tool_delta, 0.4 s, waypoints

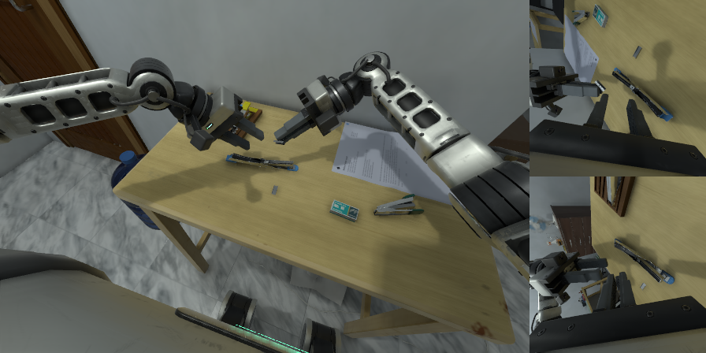R 39 326 364, -80 56 -21, 52 83 22, 8. L -29 324 352, 68 71 19, -73 69 3, 33. Base. Head 18 52. Camera 420, 0 79 61, 100 0 0

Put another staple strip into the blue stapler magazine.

R493510507467493442498 L490535499494516434500 B500500500
